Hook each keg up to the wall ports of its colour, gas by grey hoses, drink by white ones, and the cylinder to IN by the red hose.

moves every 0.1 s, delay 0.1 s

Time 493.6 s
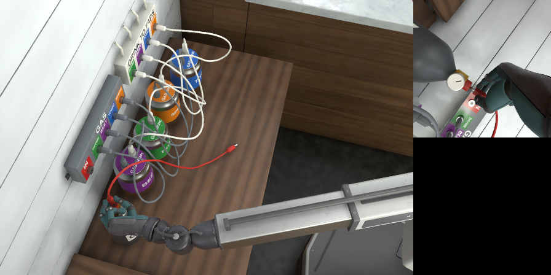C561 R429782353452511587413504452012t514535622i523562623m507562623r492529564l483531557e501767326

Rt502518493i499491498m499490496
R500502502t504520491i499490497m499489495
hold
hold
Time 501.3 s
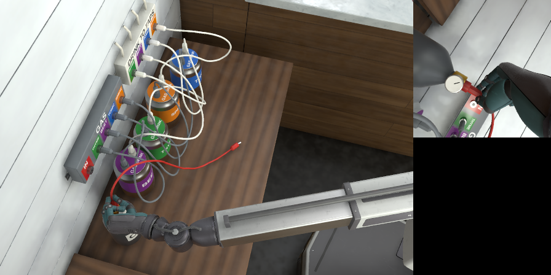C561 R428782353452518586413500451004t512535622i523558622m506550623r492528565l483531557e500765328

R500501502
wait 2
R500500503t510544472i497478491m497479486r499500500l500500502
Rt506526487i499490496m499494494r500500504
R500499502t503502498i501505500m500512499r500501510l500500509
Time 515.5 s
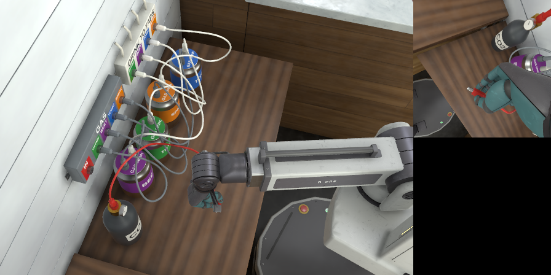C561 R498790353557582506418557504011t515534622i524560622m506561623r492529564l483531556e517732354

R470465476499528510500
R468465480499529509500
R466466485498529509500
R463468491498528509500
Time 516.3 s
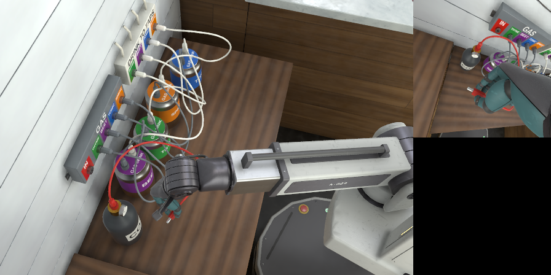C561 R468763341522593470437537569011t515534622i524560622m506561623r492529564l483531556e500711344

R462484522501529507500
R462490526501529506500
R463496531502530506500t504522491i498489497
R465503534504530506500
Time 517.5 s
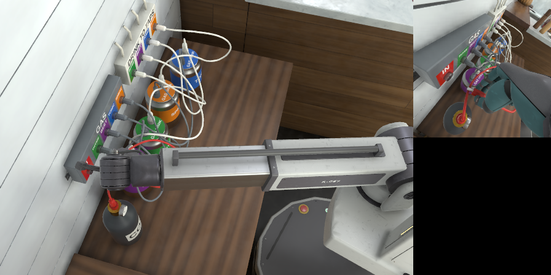C561 R433772368475596489525518595011t515534622i524559622m506561623r492529564l483531556e467721349

R500500501500500500500
hold
hold
hold
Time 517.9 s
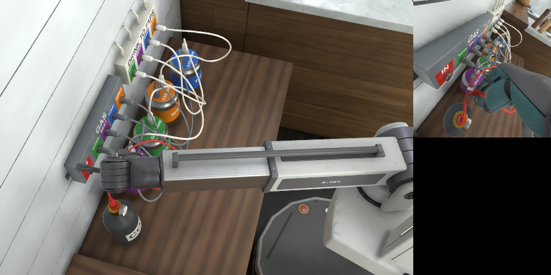C561 R433772368474596490526517595012t515534622i523560622m507561623r492529564l483531556e467722349

hold
hold
hold
hold
R500495501
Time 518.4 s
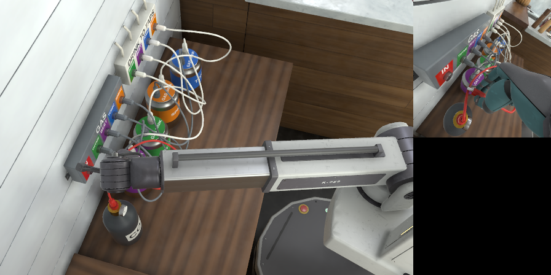C561 R433772368474596490526517595012t515534622i523560622m507561623r492529564l483531556e467722349

R500489501
R499483502
R497480503
R491482504
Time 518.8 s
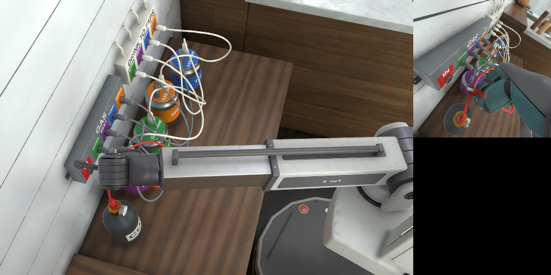C561 R433766368474596490526517595012t515534622i523560622m507561623r492529564l483531556e467716349

R485487506
R481493508
R481497508
R485499506
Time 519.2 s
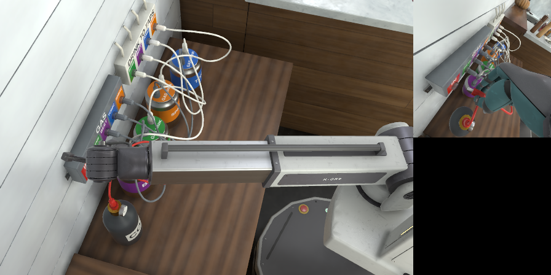C561 R426762371475596490526517595012t515534622i523560622m507561623r492529564l483531556e460713351

R491500504
R496500503
hold
hold
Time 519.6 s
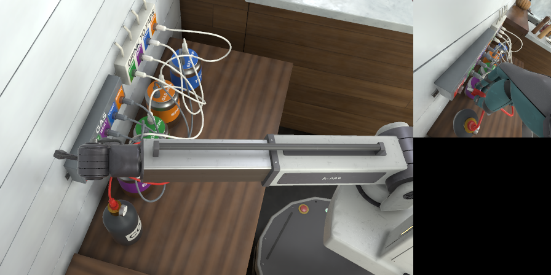C561 R423762371475596490526517595012t515534622i523560622m507561623r492529564l483531556e457713351

hold
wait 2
R500506501
R499513502500501501500
R499520503
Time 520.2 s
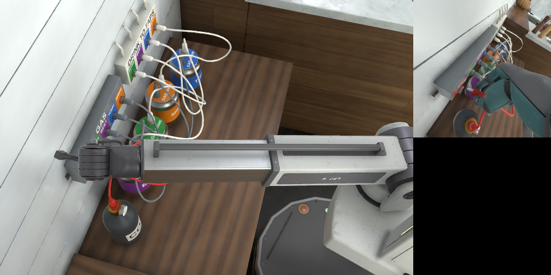C561 R423765371474596490526517595012t515534622i523560622m507561623r492529564l483531556e457715351

R499522503500501501500
R498520503500501501500
R499516502500501501500t501516494i499494499
R499510502
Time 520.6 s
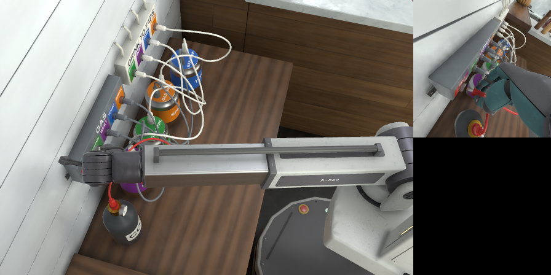C561 R423773372473596490527517595012t515534622i523560622m507561623r492529564l483531556e457723352

R500506501
R500503501
hold
hold
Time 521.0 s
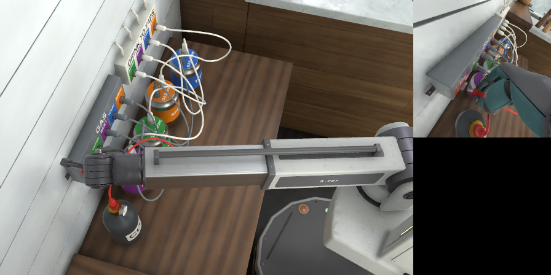C561 R422775372472596490527517595011t515534622i523560622m507561623r492529564l483531556e457724352

hold
hold
hold
hold
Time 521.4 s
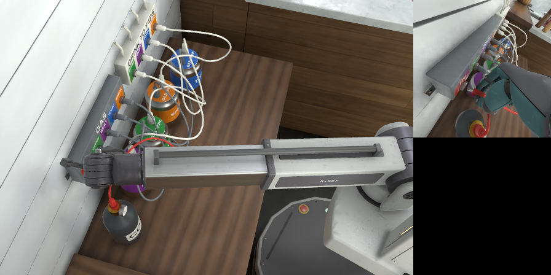C561 R423775372472596490527517595012t515534622i523560622m507561623r492529564l483531556e457724352

hold
R499501502500503500500
R497501503500505499500
R496500503
R495500502
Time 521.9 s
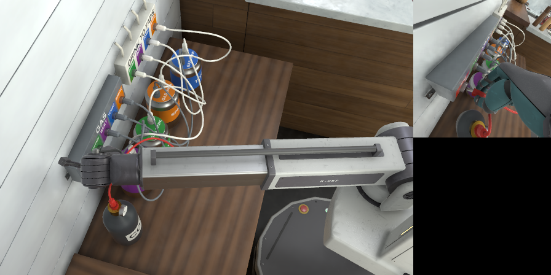C561 R422775373473596492532517593011t515534622i523560622m507561623r492529564l483531556e455724352

R496500502
R496500502
R497500502t503517493m499491496
Rt503520492i499493498m498490495r500500499
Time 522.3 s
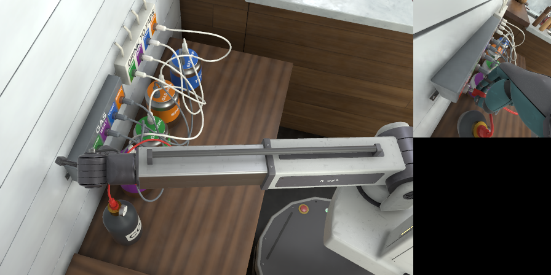C561 R420775373473596492532517593011t515534622i523559622m507561623r492529564l483531556e453724352

Rt503522491i499492498m499488495
Rt504523490i499491497m499488494
R498501502
R496500502499501500500t504522490
R493500502
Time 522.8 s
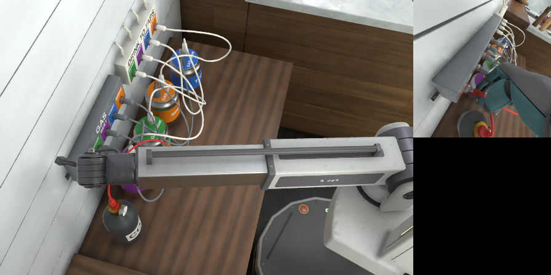C561 R420775373473596492532517593011t514534622i524559622m506561623r492529564l483531556e453724352

R492500502
R492501502
R494501502500500500500
R495501502
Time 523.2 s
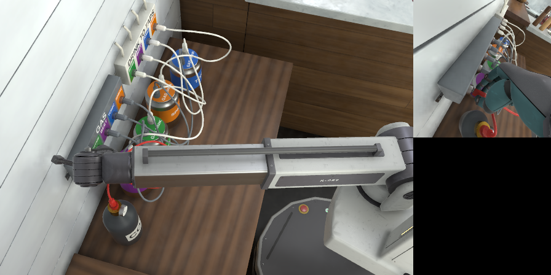C561 R418775373473596491533518593011t513535621i524560622m506561623r492529564l483531556e450724353

R495501502500500500500
hold
Rt505516494i499493498m500490496
R498503501t502505499i500498500m500497499r500500499
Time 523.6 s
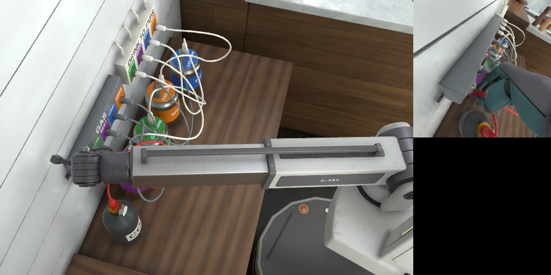C561 R418775373474596491533517593011t513535621i524560622m506561623r492529564l483531556e450724353

R500504501t501500500i500501500m500501500r500501500l499500500
R501503501t500499500r499500500l499500500
R502503501500499500500i500501500r499500500l501500500
R508504500500496500500t500499500m500501500r500499500l501500500
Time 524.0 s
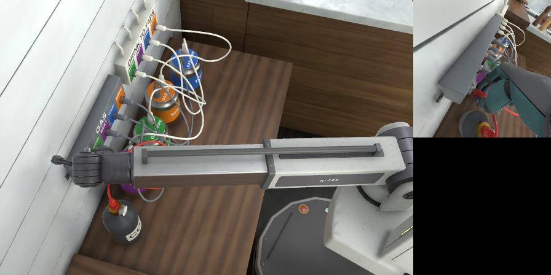C561 R418775373473596492533517593014t512533622i524561623m506563623r492529564l482531556e451724352

R513505498500494501500t500498500i500503500m500502500r501500500
R511503499500496501500t500499499i500503499
Rt500498499i500502499r500500501l500500502
Rt501498500i500501500m500501500r499501507l500500508
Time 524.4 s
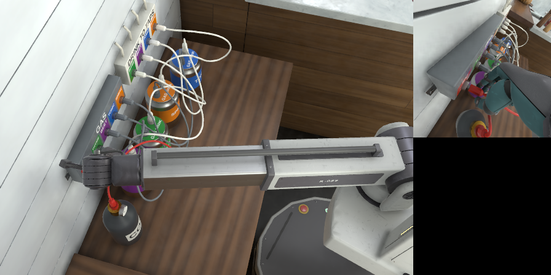C561 R422777372473596490527517595018t513531621i524564623m506564623r492529565l483531556e457726352

Rt502498501r499501506l500499508
Rl500500506
Ri500501500r500501503l500500505
Rr500501503l501500505
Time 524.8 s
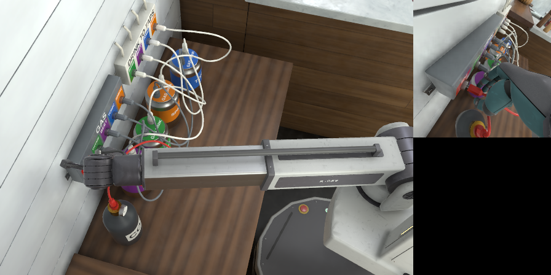C561 R422777372473596490527517595021t514529622i524565623m506565623r491530572l482531564e456726352

R500498501r500501503
R500496502r500501503l500501502
R501495502r500500502l500501502
Rr500500502
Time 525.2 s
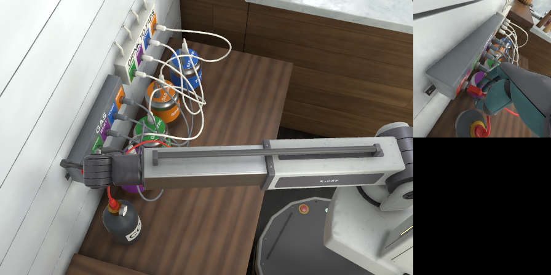C561 R422776373473596490527517595022t515529622i524566623m506565623r492531576l482531568e457725352

Rl500501502
Rl500501502
hold
Rt500504500i500498500m500497500
R500499501t500506500i500496500m500495500
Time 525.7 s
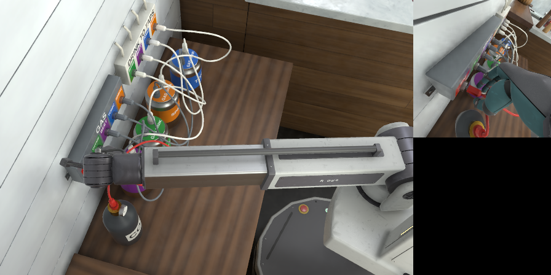C561 R422775373473596490527517595021t515530622i524565623m506565623r492531578l482532570e457725352

Rm500495500
Rt501500500i500496500m500495500
R500500502i500496499m500495500
Ri499500500m500495500
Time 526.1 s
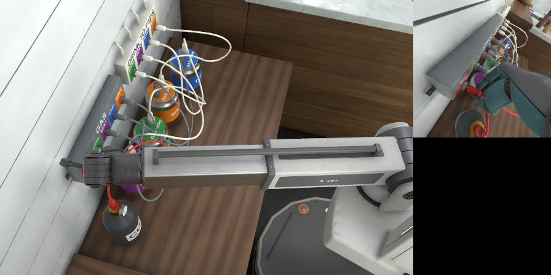C561 R422775373473596490527517595014t515531623i524561623m506558623r492531578l482532570e457725352

Ri500501500m500495500
Rm500495500
Rt501514495i499495499m500495497r500500498l501500500
Rt503525490i498489497m499490494r500499496l501499497
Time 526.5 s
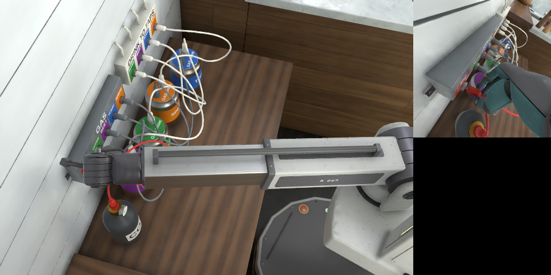C561 R422775373473596490527517595011t515532622i524561623m506554623r492531578l482532570e457725352

Rt503525490i498489497m499490494l502499496
Rt504527488i498487496m499488493r500499496l502499496
Rt506531484i498485495m500486492r500499496l502500496
Rt506531484i498484495m501486492r500499496l501499496
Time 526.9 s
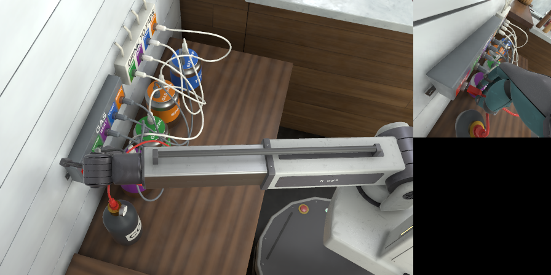C561 R422775373473596490527517595006t513536621i523560622m503552621r492530574l484531565e457725352

Rt506527487i498487496m502489494r500499496l501499496
Rt505522491i498489497m501491496r500499496l500499496
Rr500499496
R501500502t504523490m501490495r500499496
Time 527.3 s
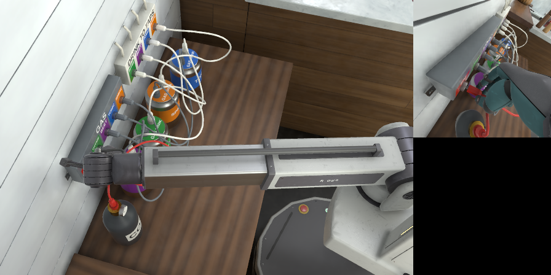C561 R422775373473596490527517595006t513535622i524560622m505552622r492529569l484530560e457725352

Rt505528487i497485495m499487493r500499496l501501499
Rt506533483i497483494m498484491r500500496
Rt507537479i497480493m497482490l500501499
Rt507539477i497480492m496481489r500500497l500501499
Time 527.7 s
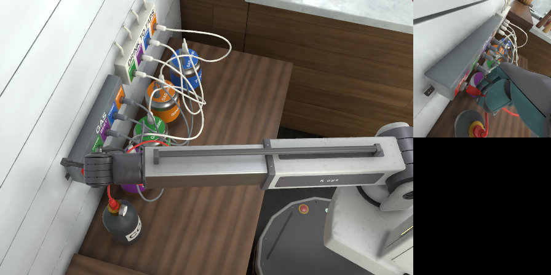C561 R423775373473596490527517595005t514536622i525559622m507551622r492528566l484530558e457725352

Rt508540476i495479492m497480488
Rt509543473i492478490m497477486r500500497
Rt511548468i489477489m497474484
Rt512549467i490475489
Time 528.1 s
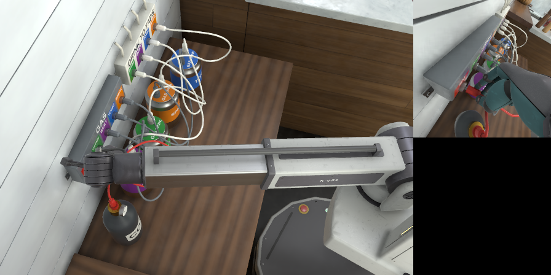C561 R423775373473596490527517595002t511536622i525557622m506549622r492528564l483531557e457725352

R498500501t511546471i493476490m497477486
R496501501t511547469i493475489m496477485
R495501501t512550465i492474487m496475483
R494501501
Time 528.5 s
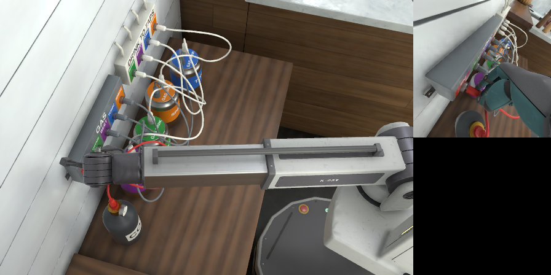C561 R422775373473596490527517595002t511536623i524557622m506548623r492528564l483531556e456725352

R492501502
R492501502
R490501503
R488502503
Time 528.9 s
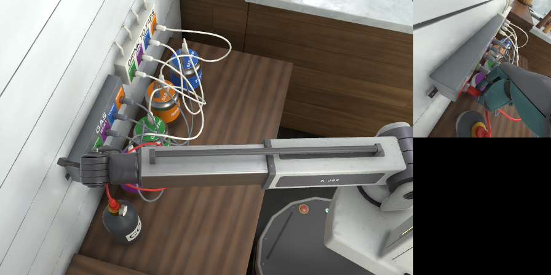C561 R421776373474596490527517595001t511536623i525557622m506547623r492528564l483531556e454725353

R489502502
R491502501
R494501500
R497501500
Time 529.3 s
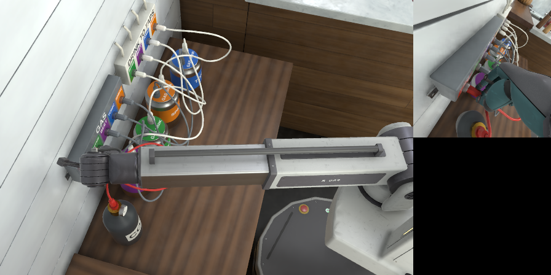C561 R421776373474596490527517595001t511536623i525557622m506547623r492528564l483531556e454725353

R497501500
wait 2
Rt512549466i493474488m496477484
Rt509535480i496485494m499490492r499500502l501500503
Rt505505496i499505500m501514500r499502509l500500508
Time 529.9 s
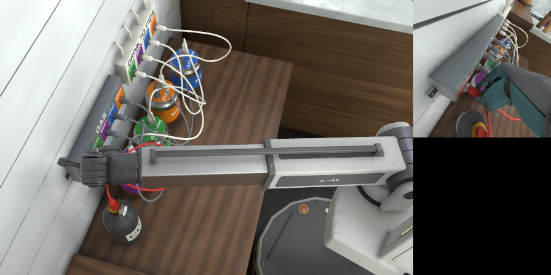C561 R421776373473596490527517595002t511536623i525558622m506547623r492528565l483531557e455725353

Rt504483500i500516501m501529501l500500511
Rt505478500i500519501m501525500l499501511
Rt505477500i499517500m500519499r500501503
R501499502t501491500i499507500m500507499r500501503l500502504
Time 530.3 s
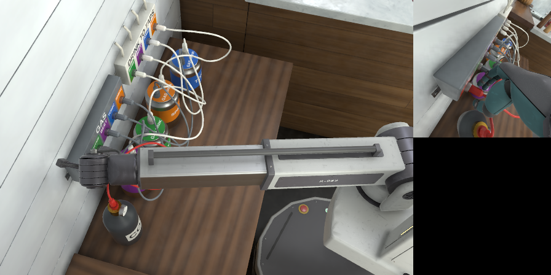C561 R420776373473596490527517595044t516518622i525577623m507576623r492531575l482531568e454725352

Rt500499500i499501500m500502500r500501503l500501502
Rt499503500l500501502
hold
hold
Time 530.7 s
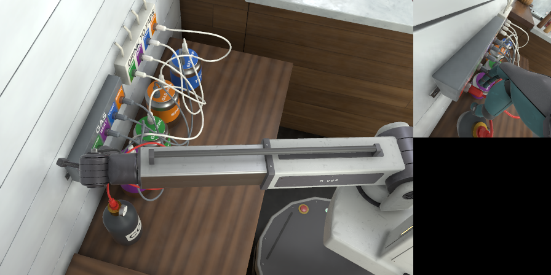C561 R420776373473596490527517595046t515518622i524578623m507578623r492532578l481532571e454725353

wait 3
R501498501
R504493501500500501500
R510484501500499503500
R522472499500498507500
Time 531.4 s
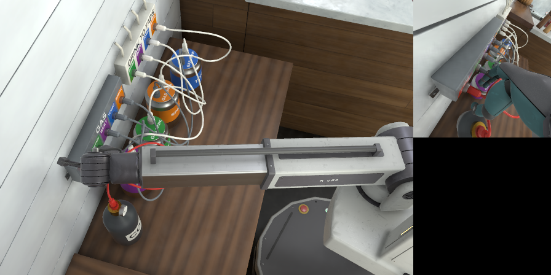C561 R422773373471595490526518595046t515518622i524578623m507578623r492532578l481532571e457723353

R534462496499496511500
R544456493499495514500
R550454490499494516500
R552454489499493516500
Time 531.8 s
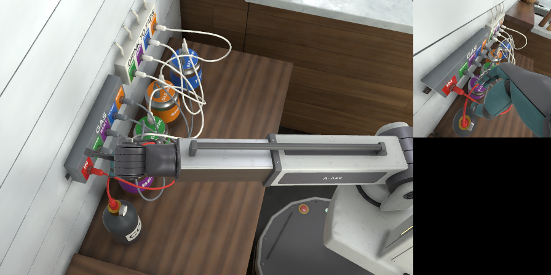C561 R438755369454588487515523596046t515518622i524578623m507578623r492532578l481532571e485710351

R550456489499493516500
R545461490499494515500
R537468492499495513500
R524478495499497509500
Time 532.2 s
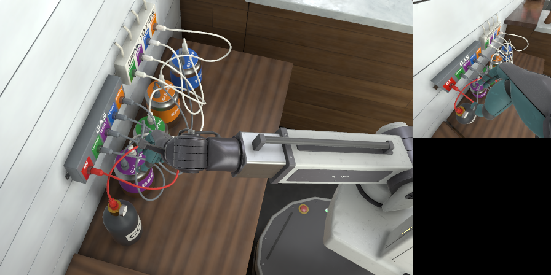C561 R457738364438576481501525597046t515518622i524578623m507578623r492532578l481532571e514703350

R513487498499498505500
R505495500
hold
R499500502500500500500
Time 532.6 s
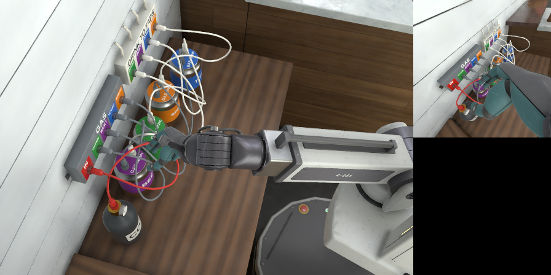C561 R461734363435573479498526597046t515518622i524578623m507578623r492532578l481532571e520701350

hold
hold
hold
hold
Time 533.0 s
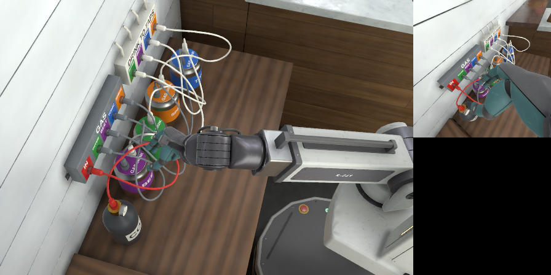C561 R461734363435573479498526597046t515518622i524578623m507578623r492532578l481532571e520701350

hold
hold
hold
hold
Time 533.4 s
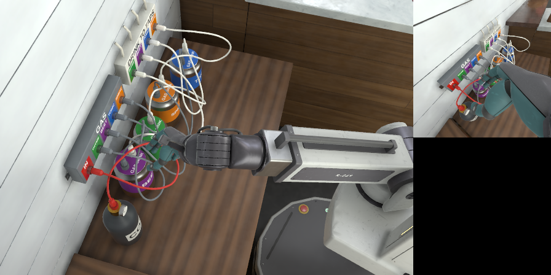C561 R461734363435573479498526597046t515518622i524578623m507578623r492532578l481532571e520701350

done
